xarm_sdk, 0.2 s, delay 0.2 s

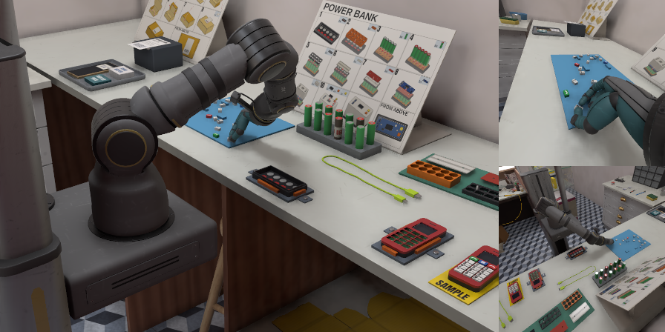R 464 242 10, -44 38 -82, 67 74 -1, 1, tips 15 28 91, 16 47 92, 5 36 58. Base. Camera -417 -909 640, 57 70 -44, 77 -63 0
arm.set_servo_cartesian([464.2, 242.0, 10.1, -179.0, -35.1, 137.3])
arm.set_gripper_position(14)
arm.move_thumb(14.8, 28.0, 90.9)
arm.move_index(15.5, 47.4, 91.7)
arm.move_middle(5.4, 36.5, 57.8)
base.move(0.0, 0.0, 0.0)

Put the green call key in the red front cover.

arm.set_servo_cartesian([464.4, 241.9, 16.7, -178.9, -35.1, 136.8])
arm.set_gripper_position(76)
arm.move_thumb(14.7, 25.2, 90.8)
arm.move_index(14.5, 53.4, 91.7)
arm.move_middle(5.4, 36.5, 62.2)
base.move(-0.2, -0.1, 0.0)
